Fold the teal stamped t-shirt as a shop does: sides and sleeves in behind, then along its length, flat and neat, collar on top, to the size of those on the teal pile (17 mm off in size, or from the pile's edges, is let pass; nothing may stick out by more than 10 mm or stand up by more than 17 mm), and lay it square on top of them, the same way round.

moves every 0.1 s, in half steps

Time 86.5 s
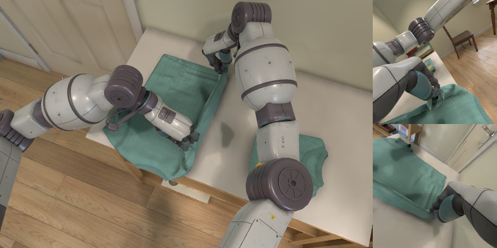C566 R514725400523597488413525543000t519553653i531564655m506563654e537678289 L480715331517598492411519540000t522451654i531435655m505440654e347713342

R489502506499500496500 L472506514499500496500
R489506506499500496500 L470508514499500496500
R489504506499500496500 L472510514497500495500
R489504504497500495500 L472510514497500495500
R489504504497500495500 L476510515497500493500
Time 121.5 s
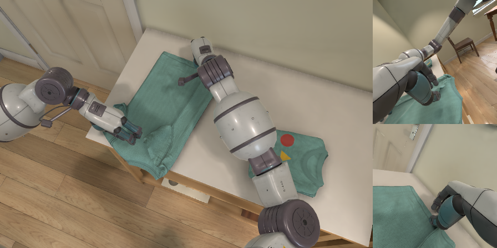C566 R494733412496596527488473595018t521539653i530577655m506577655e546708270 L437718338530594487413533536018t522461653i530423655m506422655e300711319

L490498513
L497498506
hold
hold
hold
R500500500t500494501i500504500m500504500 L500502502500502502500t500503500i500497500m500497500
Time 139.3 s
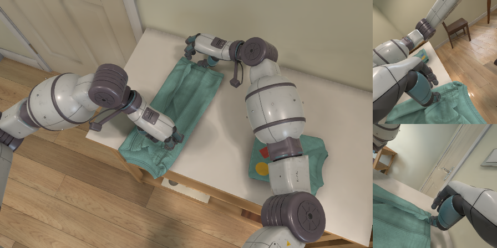C566 R492720407464590525427456551022t521537653i530579654m506579654e547699274 L464715333502600500407502538022t521463653i530421654m506421654e340710341

R505474491 L490474500494490485500
R505482495500502500500 L492482501496492489500
R502492498 L496492499497496495500
hold
R500500500
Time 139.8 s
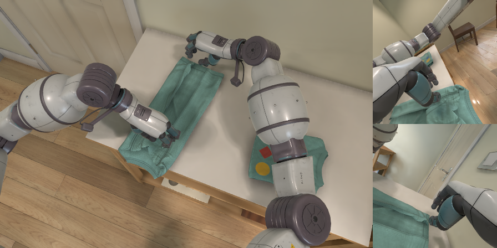C566 R492717406464590526427456553022t521537653i530579654m506579654e550697272 L463712333509600497406509533022t521463653i530421654m506421654e335711339

hold
Rt500497500i500503500m500503500 L500498502t500503500i500497500m500497500
R502498498500502500500t500494500i500506500m500506500 L497498508500498500500t500506500i500494500m500494500
R507498497498506500500t500491500i500509500m500509500 L496496514500494500500t500509500i500491500m500491500
R513496494498508498500t500489500i500511500m500510500 L494494525500492498500t500511500i500489500m500490500
R518494491496512497500t500492500 L492492537500488498500
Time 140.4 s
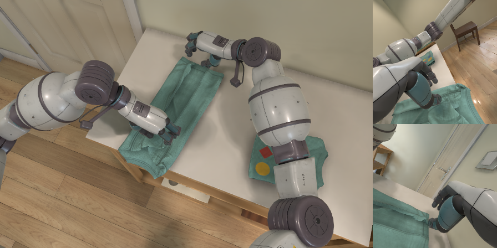C566 R494717405466590526429457556039t521528653i530588654m506588654e551696271 L462711336509600497405510530039t521472653i530412654m506412654e334711339

R522494489494516497500i500504500 L489490549500484498500
R524492487495518495500 L487488559500480498500i500499500e478484499
R526492486495520493500 L490486569498478498500e480482501
R526494486493522493500e533470471 L491488575498476498500
R524496487493524493500e532464472 L495490576501474496500
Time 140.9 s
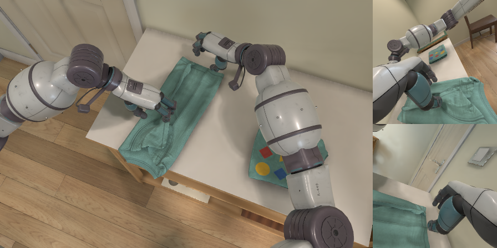C566 R501715402475593527438463570048t521524653i530592654m506592654e559691264 L459708353512599498401512511048t521477653i530408654m506408654e329707338

R524496489493526493500 L498492579503472496500
R520496491493524495500 L505496578500474498500
R515498492491524495500 L511498576500476500500
R513502496489526494500 L517504577502476502500
R510504500487528494500 L519506578502478502500
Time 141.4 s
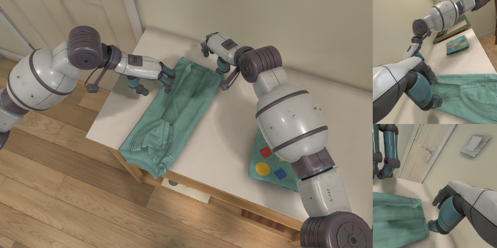C566 R506715400486596524455473585048t521524653i530592654m506592654e565682260 L460707374512599501402512487048t521477653i530408654m506408654e332706340

R510508501485530494500 L520508580502478502500
R507510505485530494500 L522510580502478502500
R507510507487528494500 L525512579500480502500
R509512507487528494500 L527514577502480502500
R507512507488526496500e487478520 L529516573501478504500e542488514
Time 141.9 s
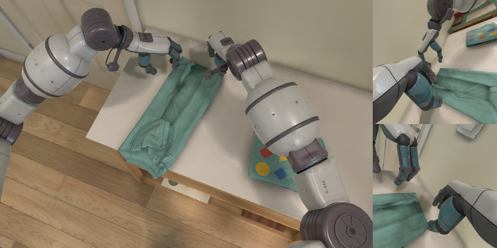C566 R509717400496599513479486597048t521524653i530592654m506592654e563677264 L465710396510600502406510468048t521477653i530408654m506408654e342704344

R501514506488524496500 L532518568501478504500e544488515
R499512508490520499500 L537522560499480506500e553490514
R497516508490516499500 L545534551499482508500
R499514508492514499500 L548534544499484506500
R499514506494514499500 L548538533499488506500
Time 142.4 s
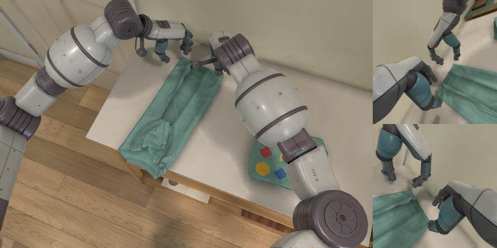C566 R509721402499600504497496600048t521524653i530592654m506592654e559674269 L475717412504600501412503452048t521477653i530408654m506408654e357702348

R497510506494512499500 L541532524499490506500
R493508503494508499500 L536526516501492504500
R495506503496506499500 L525520510502494502500
R500506502 L515512506500496502500
L508506501500498500500
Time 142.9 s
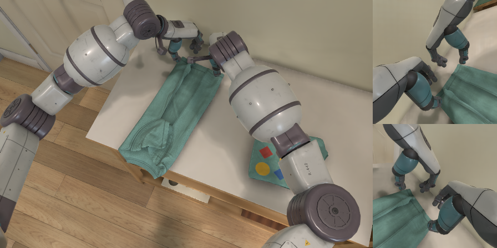C566 R509724403499600500505500600048t521524653i530592654m506592654e556674272 L483723417500600499416500446048t521477653i530408654m506408654e367702349

R500500500 L504502501
L500500500
hold
R500502500 L500502500
R500508500500502500500 L500508500
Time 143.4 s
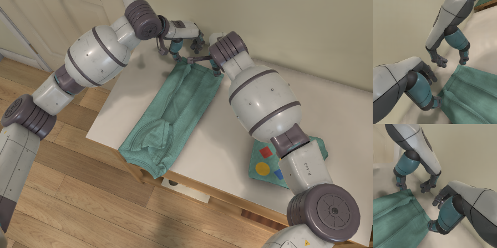C566 R509724403500600500505500600048t521524653i530592654m506592654e556674272 L483724417500600500416500446048t521477653i530408654m506408654e367702348

R500514502 L502514500
R497522504 L502522502
R497526504 L504526503
R500528502500500498500 L504528503
R500526502 L502526500
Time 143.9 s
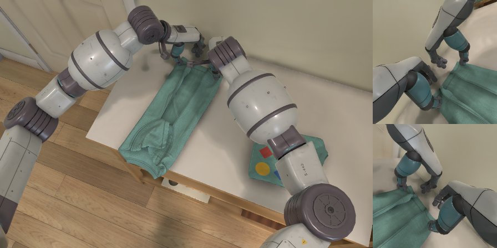C566 R509730404500600500506500600048t521524653i530592654m506592654e555677273 L484730417500600500416500446048t521477653i530408654m506408654e368705347

R500522500500500500500 L500522500
R500518500 L500518500
R500512500 L500512500
R500508500 L500508500
R500504500 L500504500
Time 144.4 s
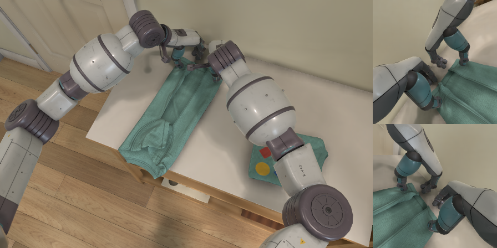C566 R508734404500600500506500600048t521524653i530592654m506592654e555679272 L484734417500600500416500446048t521477653i530408654m506408654e368707347

R500504500 L500504500
L500504500
R500502500 L500504500
Lt500500501
hold
L500504500
Lt501500500
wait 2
R500504502496500499500e497490504 L502506500499498504500
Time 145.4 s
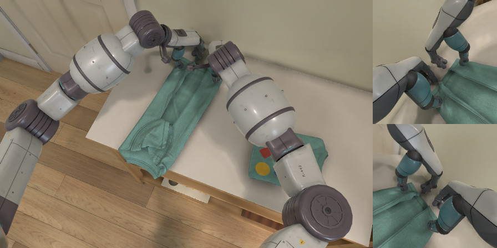C566 R508734404500600500506500600048t521524653i530592654m506592654e555680272 L484734417500600500416500446047t521476653i530408654m506408654e368707347

R500504502492498501500 L502506500497498506500
R500504502490498500500 L502506500495500507500t501501500
R500506502492500501500 L502506500495500507500
hold
R500506500498500500500
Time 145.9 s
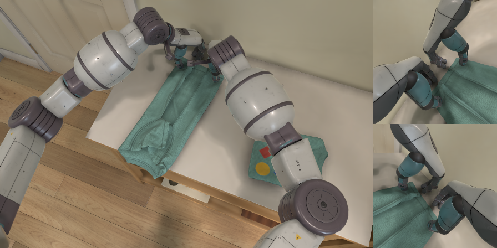C566 R508735404500600494505506600047t521524653i530592654m506592654e553678275 L484734417494600496417493445047t522476653i530408654m506408654e371705348

Lt500501500
hold
Ri500501500
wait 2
R500506498t500502500i500500501m500499500 L498506500t500499500i500501500m500502500
R501506494t500505500i500496500m500496500 L494506499t500495500i500504500m500505500
R499506492i500496500 L492506497
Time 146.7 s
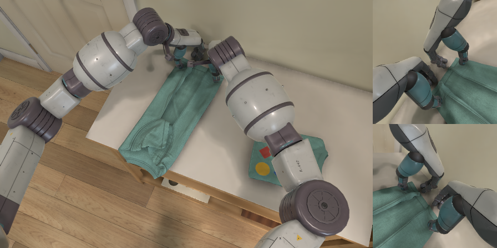C566 R508735403500600494505506600044t521526653i530591655m506590654e553678275 L483734417495600497417494445044t522474653i530409654m506411654e371705347

R499506492t500504500i500494500m500496501 L492506497t500495500m500505500e490496502
R499504494t500504500i500495500m500496500 L494504497t500496500i500504500m500505500
R501504494m500496500 L494504497t500496500i500504500m500505500
R501504494t500503500i500495500m500495500 L494504497t499497500i500504500m500505500
R501504492t500503500i500495500m500496500 L492504497t499496500i500504500m500505500
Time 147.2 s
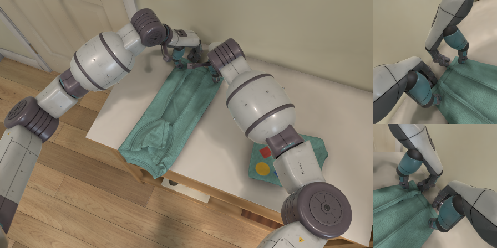C566 R508735401500600494505506600032t521531653i530585655m506583654e554678274 L482734416495600497417494445031t522468653i530414654m506419654e368705348

R499504492t500503500i500495500m500496500 L492504497i500504500m500505500
R499504494t500504500i500495500m500495500 L492504497t500497500i500504500m500505500
R501504494t500504500i500495500 L492504497t500497500i500504500m500505500
R501504494i500495500m500495500 L492504497t500497500i500504500m500505500
R499502494t500504500i500494500m500495500 L494504497t500497500i500505500m500505500
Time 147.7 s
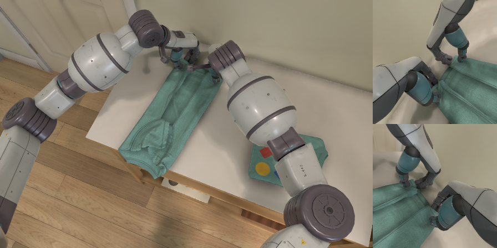C566 R508735400500600494505506600020t522536653i530578655m506577654e555678272 L480734415494600497417493445018t522462653i530420655m506426655e367705347

R499502494t500504500i500494500m500495500 L494502497t500497500i500505500m500505500
R499502494t500504500i500494500m500495500 L492502497i500505500m500505500
R499502494t500504500i500494500m500495500 L492502497t500497501i500505500m500505500
R499502492t500504500i500493499m500495500 L494502497i500505500m500505500
R501502494t500504500i500493499m500495500 L496502497t499497501i500505500m500506500
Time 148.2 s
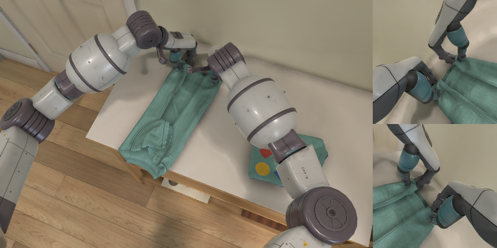C566 R508735398500600493505507600007t522542653i530569655m506569655e556678271 L479734414494600496417493445007t522457653i530427655m506433655e365706347

R503502496t499504500i500493500m500495500 Lt499495500i500506500m500506500
Rt499505500m500495500 L498504500t499495500i500506500m500506500
Rt499505500i500493499m500494500 Lt500494499i500507499m500504499
Rt500506499m500494499 Lt500493499i500507499
Rt500507499 Lt500498499i500508499
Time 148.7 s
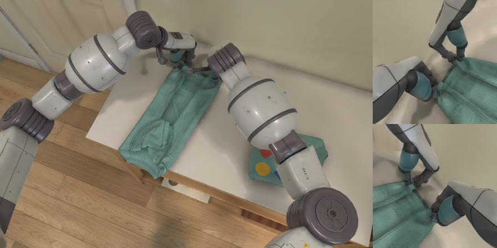C566 R508735397500600493505507600000t521544654i531565656m506563655e557678271 L479734413494600496417493445000t522454654i530433655m506438655e364706347

Rt501510497i499491497m500497498
Rt502522492i498483493m501493496 Lt500490497i500506497m500504498
Rt504534486i498476489m501489494 Lt502477492i499513494m501508496
Rt504537484i498474488m501489494 Lt503466486i499520490m501511494
Lt504464484i498523489m501512493
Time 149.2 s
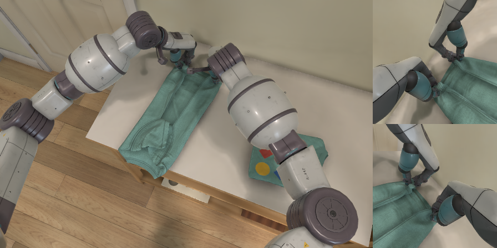C566 R508735397500600493505507600000t521546654i529564655m506560654e557678271 L479734413494600496417493445000t520453653i526434655m506439654e364706347

Li500524489
Lm502511494
hold
hold
hold
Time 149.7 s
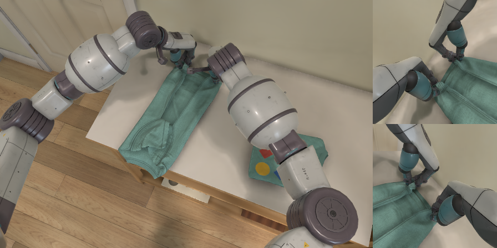C566 R508735397500600493505507600000t521546654i530564655m506560654e557678271 L478734413494600496417493445000t522451653i531434655m506441654e364706347

R500496500 L500498500502500498500
R500490500504500501500 L498492498503500496500
R498480498508500499500 L496482497503500494500
R497472493510500500500 L496472497505502493500
R497468493510500500500e515486484 L495466493505502491500
